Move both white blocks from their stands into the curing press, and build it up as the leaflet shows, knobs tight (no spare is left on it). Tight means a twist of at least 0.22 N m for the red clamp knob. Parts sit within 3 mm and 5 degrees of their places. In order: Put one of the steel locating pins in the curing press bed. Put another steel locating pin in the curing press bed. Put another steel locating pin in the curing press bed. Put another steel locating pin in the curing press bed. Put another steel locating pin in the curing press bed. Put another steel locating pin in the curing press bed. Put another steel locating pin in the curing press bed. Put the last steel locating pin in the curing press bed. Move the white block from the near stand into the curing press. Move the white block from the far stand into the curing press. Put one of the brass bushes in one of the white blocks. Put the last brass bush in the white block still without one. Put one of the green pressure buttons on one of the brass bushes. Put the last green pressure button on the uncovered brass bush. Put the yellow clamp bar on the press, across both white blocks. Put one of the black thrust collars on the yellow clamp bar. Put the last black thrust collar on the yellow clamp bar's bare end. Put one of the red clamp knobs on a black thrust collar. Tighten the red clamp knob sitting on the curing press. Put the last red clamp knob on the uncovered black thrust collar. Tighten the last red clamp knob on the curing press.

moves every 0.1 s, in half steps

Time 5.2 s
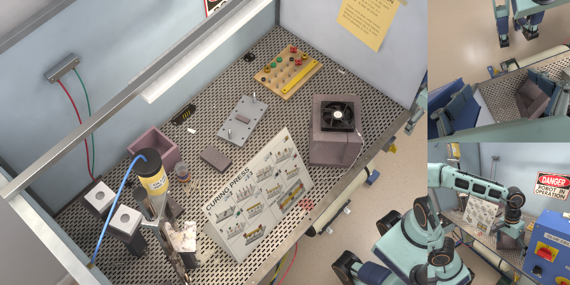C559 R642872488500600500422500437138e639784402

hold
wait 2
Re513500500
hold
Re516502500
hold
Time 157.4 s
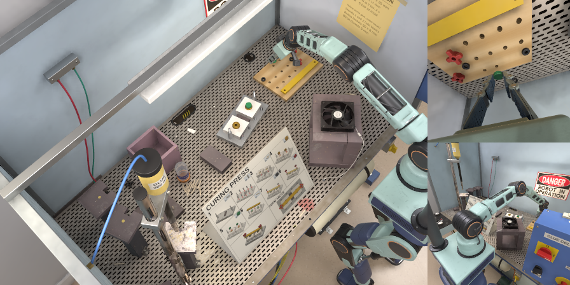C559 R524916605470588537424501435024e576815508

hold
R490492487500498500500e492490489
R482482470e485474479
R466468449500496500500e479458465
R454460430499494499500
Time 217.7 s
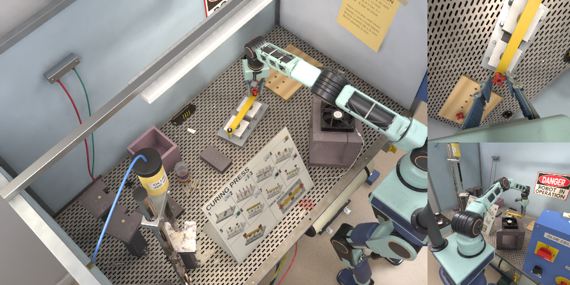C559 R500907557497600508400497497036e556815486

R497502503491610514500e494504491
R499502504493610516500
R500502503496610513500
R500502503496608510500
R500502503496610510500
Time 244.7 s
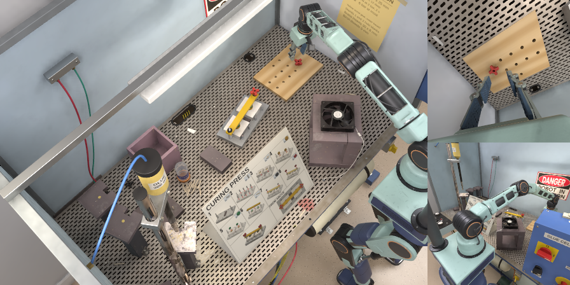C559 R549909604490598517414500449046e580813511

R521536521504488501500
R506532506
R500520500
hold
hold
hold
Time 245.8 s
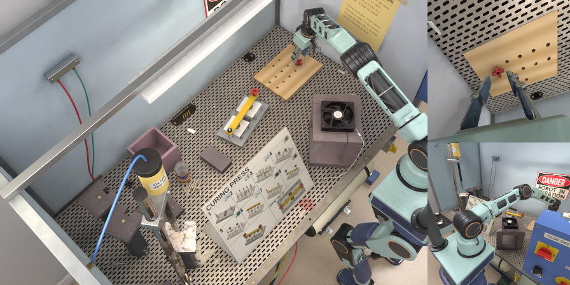C559 R550916606487598517422501438046e583818514

R501520501499480499500
R500528503500482500500
R499532501500488500500
R501530501
R501518499
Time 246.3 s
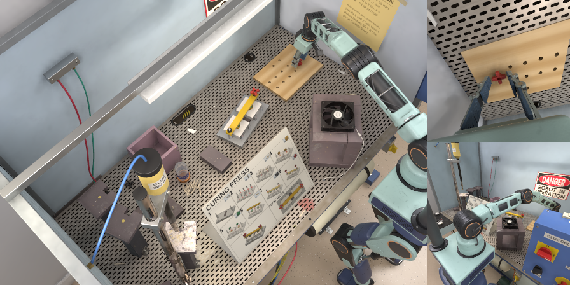C559 R551923606486598515429501429046e585824517

R500506500
hold
R500500500500500500460
R500500500500500500460
R500500500500500500460
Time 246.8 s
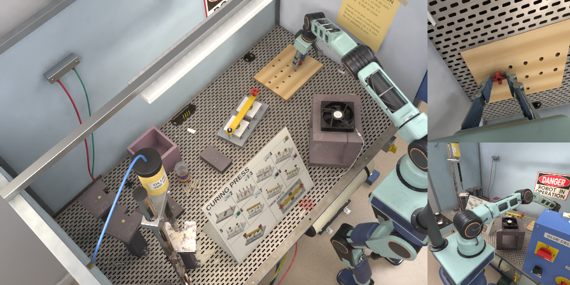C559 R551924606486598515429501429037e585824517

R500500500499500501462
hold
R500500500500500500500
hold
hold
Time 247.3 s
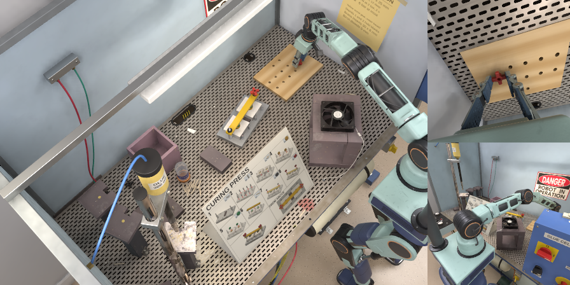C559 R550924606486598515429501429037e585824517

hold
R500492500
R500482500
R500472500
R500468500
R500470500
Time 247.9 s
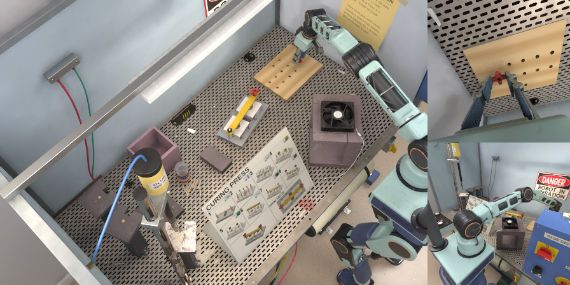C559 R550918606486598515429501429037e585821516

R500476500
R500484500
hold
hold
hold
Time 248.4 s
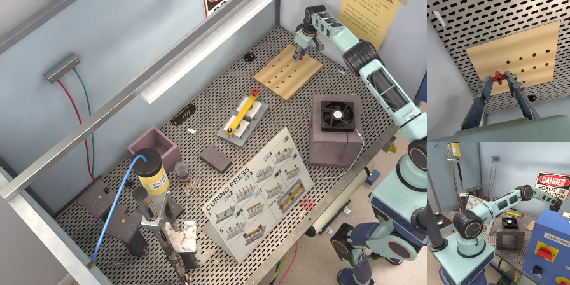C559 R550915606486598515429501429037e585819516

R492494489
R480484474500498500500
R463472455
R452468440500496500500
R444464429e461444446
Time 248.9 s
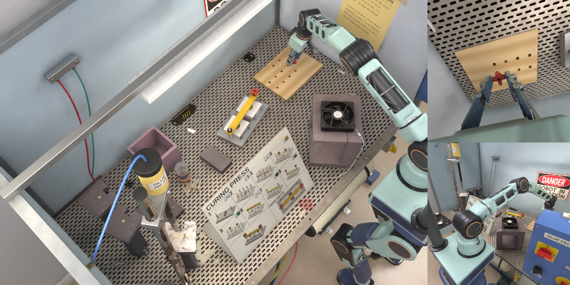C559 R542909595485598515431501428037e581809510

R441464423499496499500
R438466420499494499500
R438468420499494499500
R440470422499496499500
R437472422500496500500
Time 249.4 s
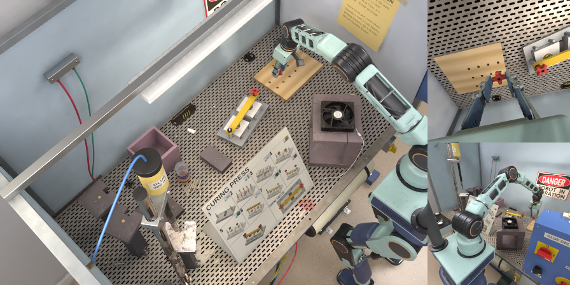C559 R525900574485598515434501425037e572796494

R438474423500494500500
R437474422497494500500
R437476422497496500500e475484449
R434478422500496500500
R435480420500494500500
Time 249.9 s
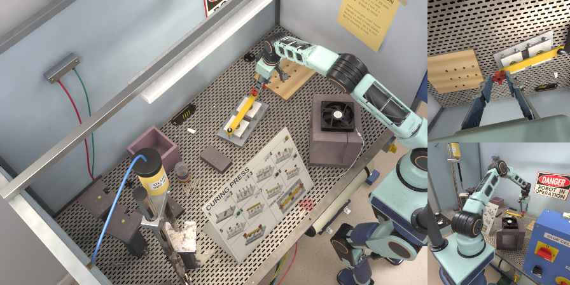C559 R507893552484598514437501422037e565789479

R437482422500494500500
R435484423500494500500
R433486420
R434490422497496500500
R433494420497494500500
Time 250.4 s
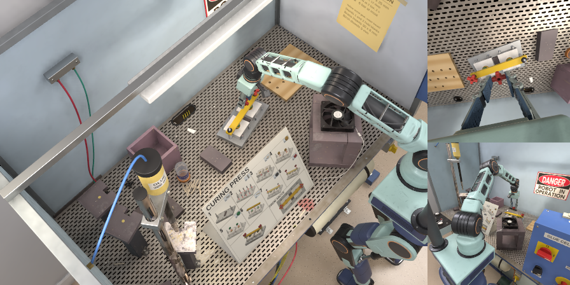C559 R489889531484598513441501419037e560788467

R434498422
R437502422501496501500e473518456
R448516436
R463528457
R480532480
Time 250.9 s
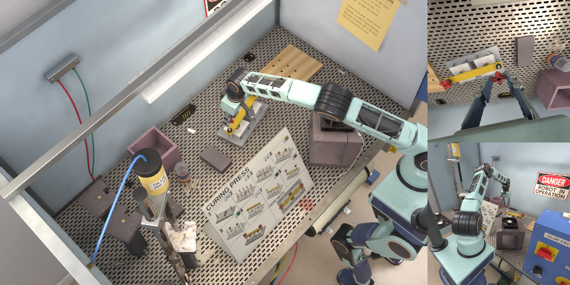C559 R475893514483598513443501418037e554794458

R494530494
R501518499
R501506501
hold
hold
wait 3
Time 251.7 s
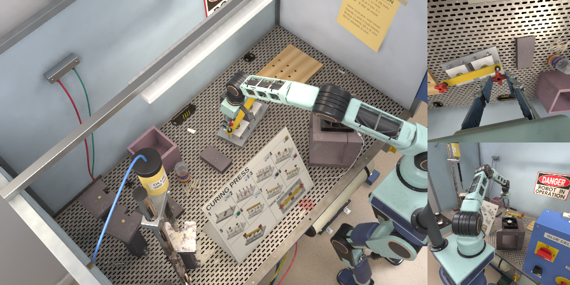C559 R475897514483598513443501418037e553796458

R501512501
R500524503
R500530503
R500526500
R499520499
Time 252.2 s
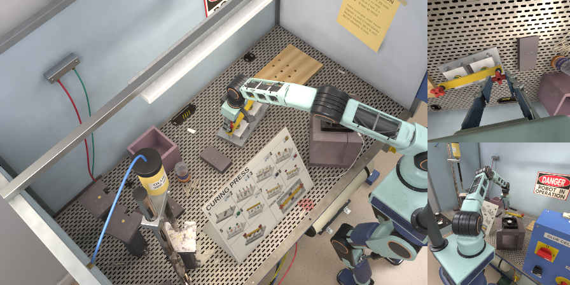C559 R475902515483598513443501418037e552798459

R499514499
hold
hold
R500500500
hold
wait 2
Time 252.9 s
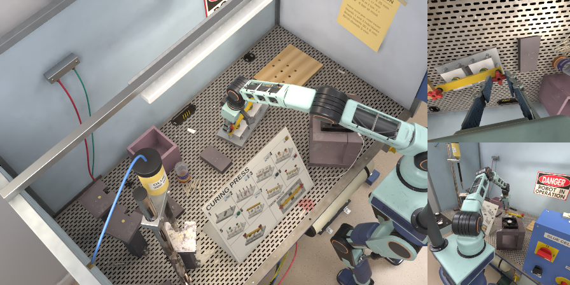C559 R475904515483598513443501418037e551799459

R500504500
R500508500
R500508500
hold
hold
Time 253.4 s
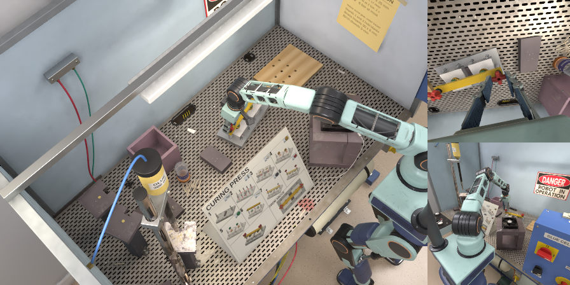C559 R474905515483598513443501418037e551800459

R500502500494524503500
R501502501490552507500
R501502501486576511500
R501502501482592513500
R501502501480600514500e492512483
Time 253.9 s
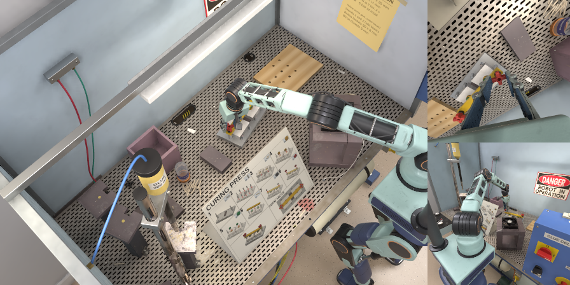C559 R474905514485598513406490467037e549802456

R501500501480602517500
R501500501480600517500
R503500503482602515500
R504502501484602515500
R504502501484600515500e494508475
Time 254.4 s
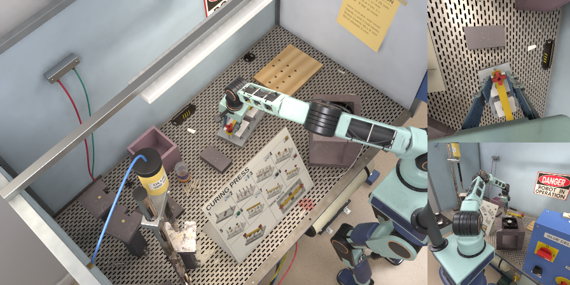C559 R474905514484598512422480559038e547806452

R504502501484602515500
R504502501484602513500
R504502501483600511500
R504504501483598511500
R503502500484584510500
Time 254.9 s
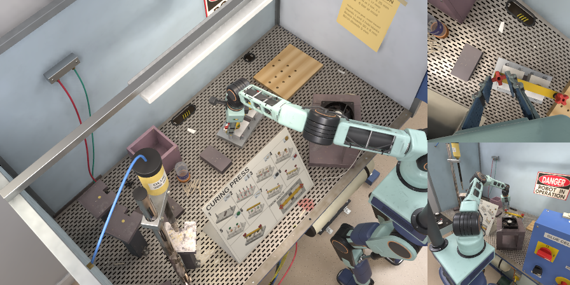C559 R474905515482598513503488599038e546809447

R503504500487564507514
R503504500492536503508
R503502500497512500500
hold
hold
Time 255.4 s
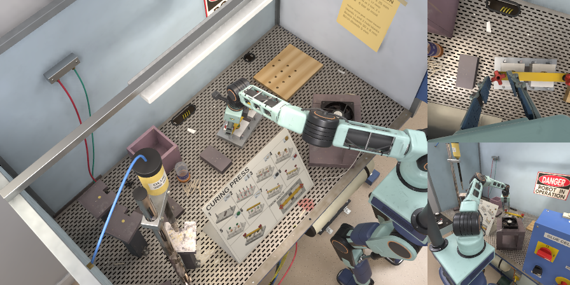C559 R475906515483598512526492596046e545810446

R497504500494500494500
R496508501489500491500
R497510503487498490500
R500508503489494489500
R500504503494472491500
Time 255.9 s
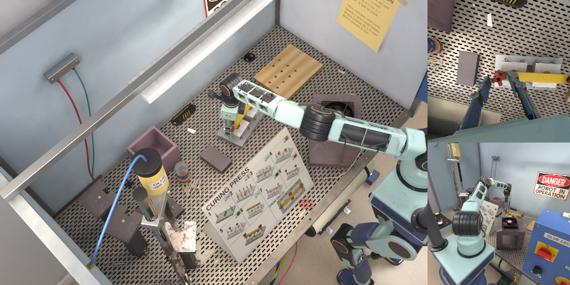C559 R474907515491599504524498597046e544817455

R500502503501444496500
R500500500507418499500e501496501
R499498499508400500500
R499500499508394497500
R500500500509392497500
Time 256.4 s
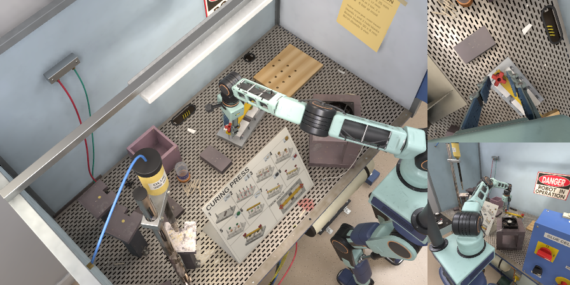C559 R474908515492600503440493579046e545816458

R500500500509392497500
R500498500510392499500e503490506
R500498500508390497500
R500500500508390497500
R499500501508390497500
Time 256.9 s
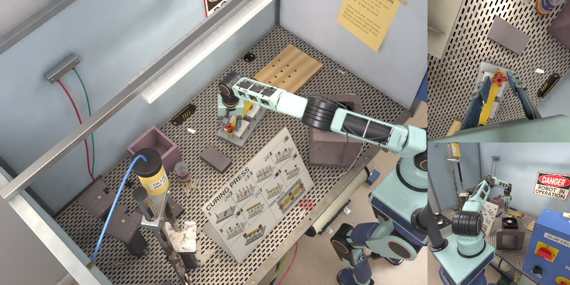C559 R474908515492600503400492498046e546814461

R500500500509392497500
R500500500508392497500e507492507
R501500501508392497500
R500500500509392497500
R500498500508390497500
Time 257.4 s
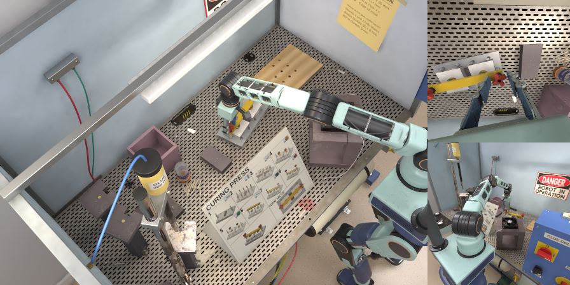C559 R474908515492600503460499408046e548812465

R500498500510392499500
R500500500508392497500
R500500500508392497500e506496511
R500500500508390497500
R499500499509390497500
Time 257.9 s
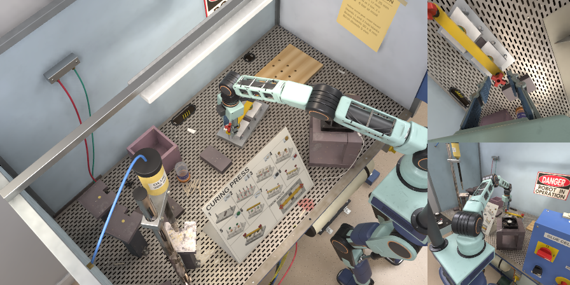C559 R474908515492600503559507420046e550809469

R500500500508392497500
R500500500510392499500
R501498501510392499500
R500500500508390497500
R500500500508398497500e504500513
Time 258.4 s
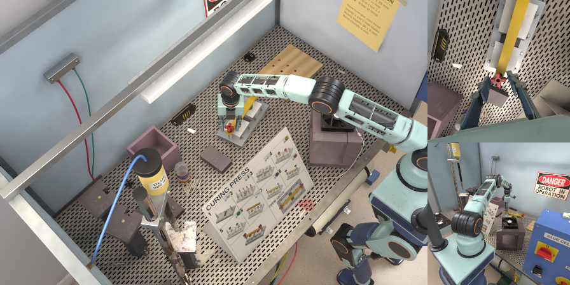C559 R474908515492600503599508510046e552808474

R500500500504436499500
hold
R500500500500498500500
hold
R500500500
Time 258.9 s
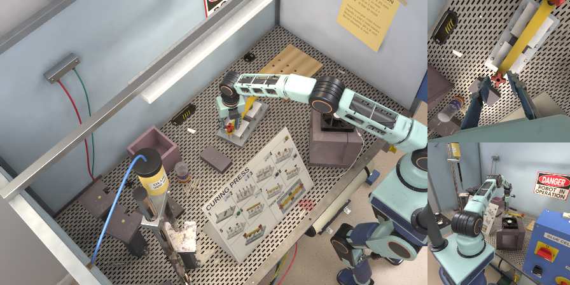C559 R474907515492600503596507528046e553808474

hold
R500500500500486500500
R500500500503458500500
R500500500504456499500
R500500500503478500500
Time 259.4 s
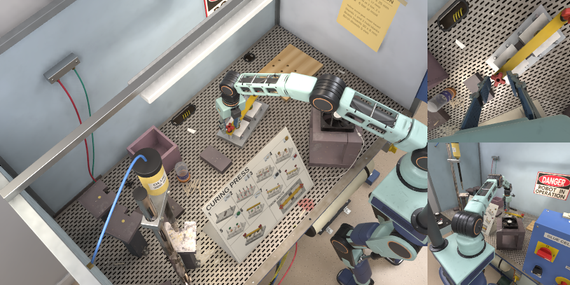C559 R474907515492600503587506550046e553808476

hold
hold
R500500500500500500460
R500500500500500500460
R500500500500500500460
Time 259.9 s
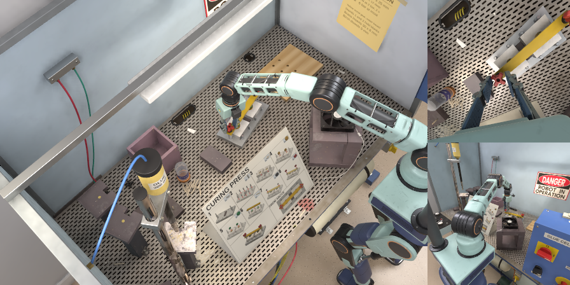C559 R474907515491600503586506551035e553808476

R500500500500500500463
hold
hold
R503500500500504500500
R503500500497528500500
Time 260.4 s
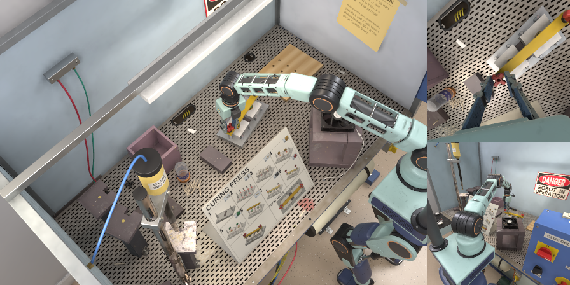C559 R474907515492600503588506547033e553808475

R503500500494556500500
R503500500491582503500
R503500500490600504500
R503500500490608504500e489502480
R503500500489612503500
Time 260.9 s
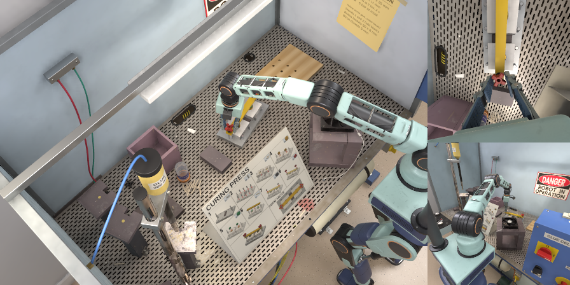C559 R474907515492600504593508464033e551809471

R503500500487610504500
R503502500490610504500
R503502500490610504500
R503502500490612504500
R501502501490612504500
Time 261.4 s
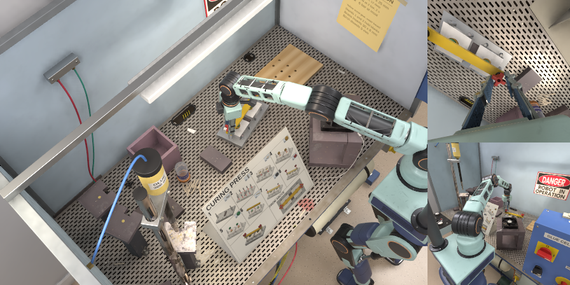C559 R474907515492600503516504401033e550810468

R501502501490612501500
R501502501490610501500e492514483
R501502501489610503500
R501500501487608504500
R501500501487608504500
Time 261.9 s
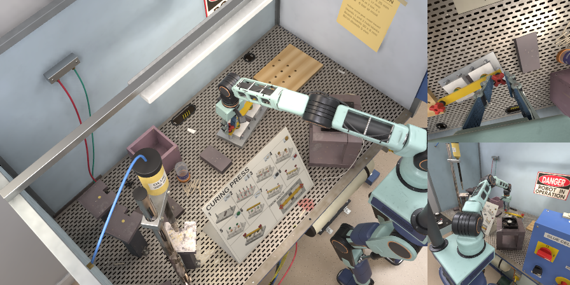C559 R474908515493600504423497436032e547812463

R501500501487610504500
R501500501489612506500
R501500501489612506500e496506487
R503500503489610506500
R503500503490610507500
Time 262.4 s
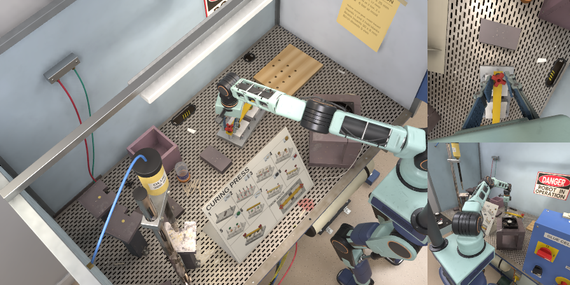C559 R474908515493600503406493534033e546815460

R504500501490610507500
R504500501490610504500
R504500501490612504500e496510487
R504500501490610504500
R504500501492606503500
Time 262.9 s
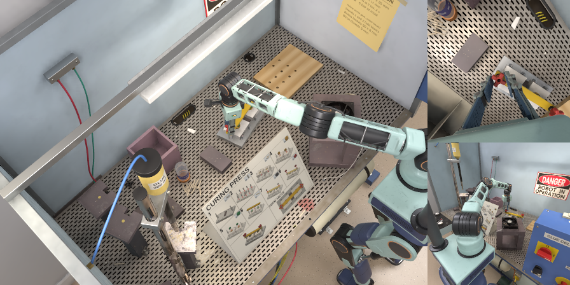C559 R473908515491600503482496598032e545818458

R506500500493592501500
R506500500493572501500
R506500500493540501500
hold
R506500500496502499500
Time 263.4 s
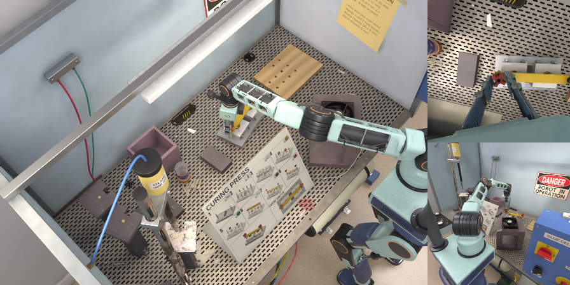C559 R473908515491600504525498597032e544818456

hold
hold
R506500500496500499514
hold
hold
hold
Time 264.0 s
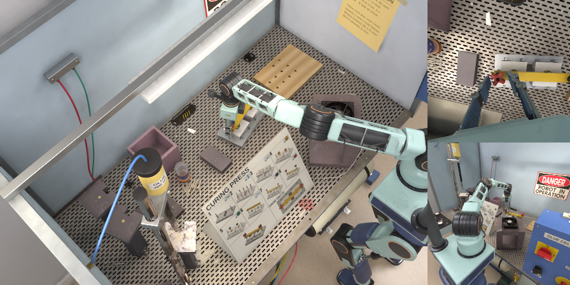C559 R474908515492600503525499597046e544818456

R497500500500494500500
R500500500503472500500
R500500500504444499500
R500500500507418499500e500496503
R500500500508400497500
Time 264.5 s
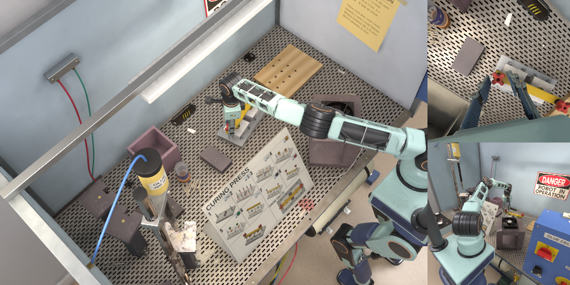C559 R474908515492600503476495597046e545817457

R499500499508394497500
R500500500508392497500
R500500500509390497500
R500498500508390497500e504492507
R499498499508390497500
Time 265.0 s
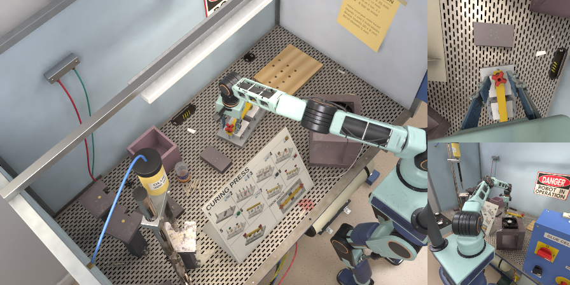C559 R474908515492600503408492539046e546815460

R499500499510390499500
R499500501507392499500
R501500501509392497500
R500500500509392497500
R499500499508392497500e506496509
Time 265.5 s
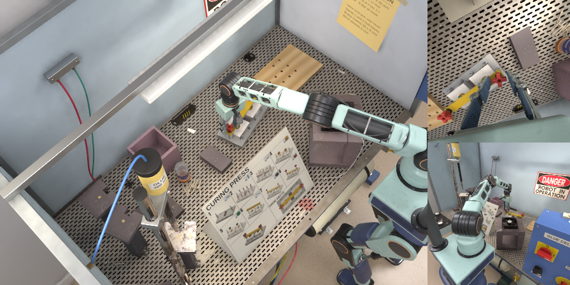C559 R474908515492600503426496433046e547812463

R499500501510390499500
R500500500510390499500
R500498500508390497500
R500500500509390497500
R500500500508392497500
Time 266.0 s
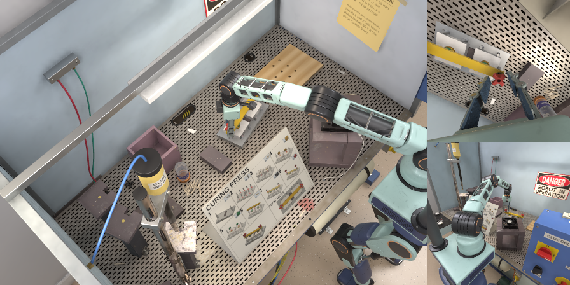C559 R474908515492600502521504402046e549810467

R500498500510390499500e503496511
R500498500510392499500
R500500500508392497500
R500500500508392497500
R500500500509392497500
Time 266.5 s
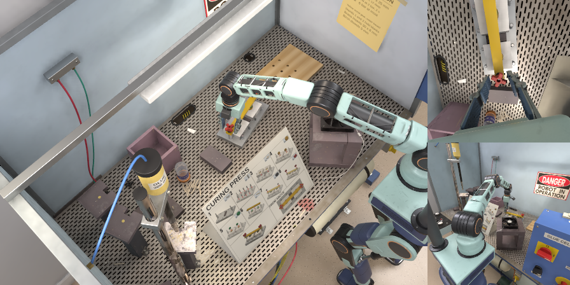C559 R474908515492600502591508459046e551809472

R500498500510390499500
R499500501510394499500
R500500500509410497500
R500500500507430499500
R499500499503460500500
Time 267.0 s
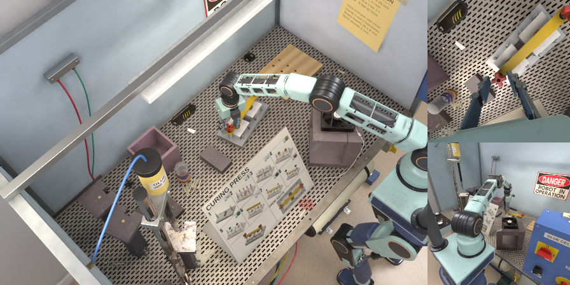C559 R474908515492600503587506549046e553808476

hold
hold
hold
R501500501500500500460
R500500500500500500460
R500500500500500500460
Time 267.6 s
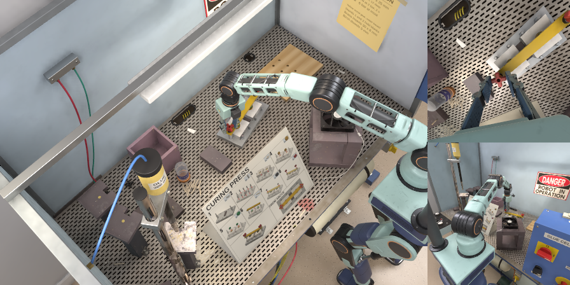C559 R474908515492600503586506551038e553808476

R500500500500500500461
hold
hold
R500500500500504500500e496500493
R500500500497528500500e494502489
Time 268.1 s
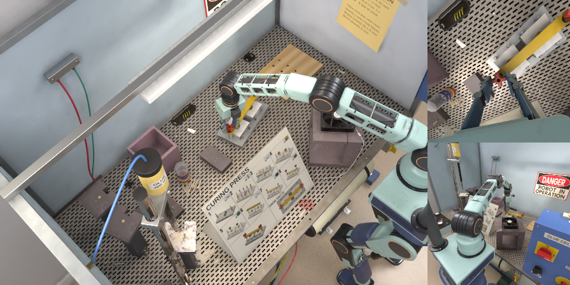C559 R474908515492600503588506547037e553808475

R500500500496556501500
R500500500493582501500
R500500500490600504500
R500500500489608506500
R500500500490610507500
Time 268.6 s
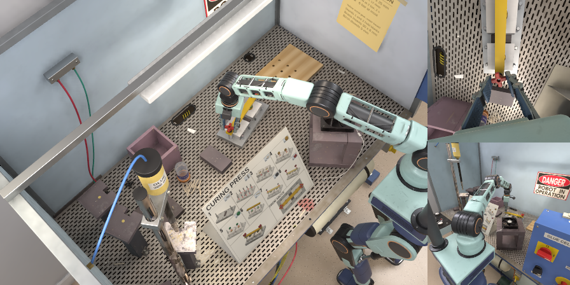C559 R474908515493600503593507463037e551810472

R500500500491608506500
R499500499491608506500
R499500499491608506500e492500477
R500502500490608504500
R500502500492608503500
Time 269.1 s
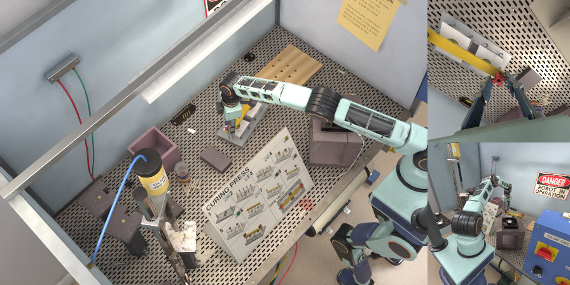C559 R474908515492600503515504401036e549810467

R500502500490610501500
R500502500489610503500
R499502501489608503500
R499502501487608504500
R499502501486610506500
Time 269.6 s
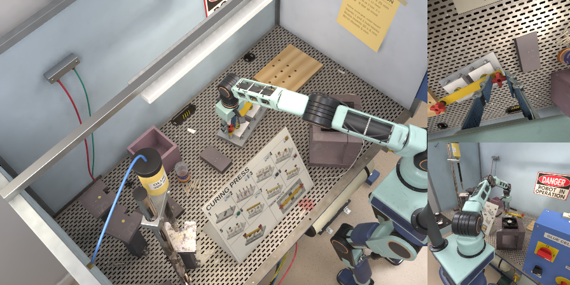C559 R474908515493600505423498437036e547812463

R500502500487610507500e492510491
R500502500487610507500
R500502500489608508500
R501502501490608507500
R501502501490610507500
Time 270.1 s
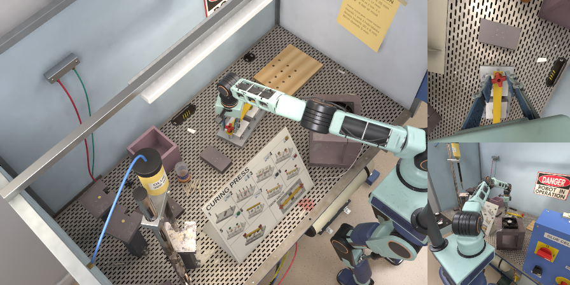C559 R474908515493600503407493535037e546816460

R501502501490608507500
R501502501491608506500
R501502501493610504500e494508483
R501502501492610503500
R503502500492606503500
